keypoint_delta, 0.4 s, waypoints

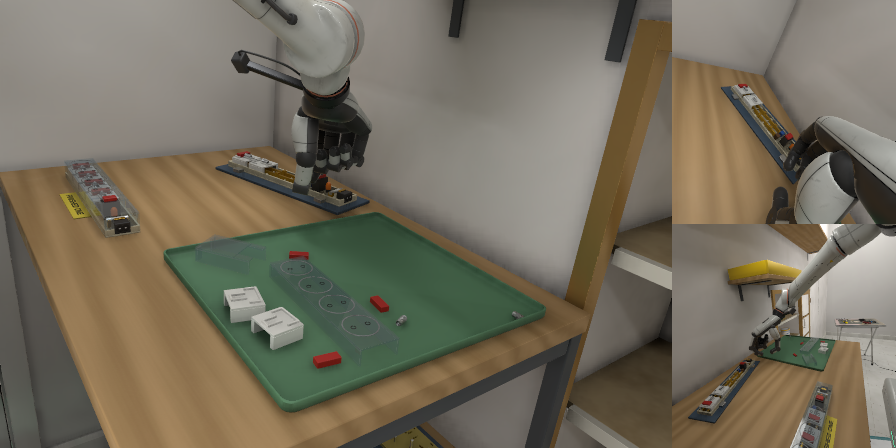R -21 308 886, -9 100 4, 24 -2 97, 15, tips 24 41 155, 24 92 157, 9 62 106, -14 57 94, -30 56 84. Camera 365, 3 38 92, 100 -8 0

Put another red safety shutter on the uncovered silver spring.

R558502367519500490496501492t500500500i501500500m500500499r500500500l500500500
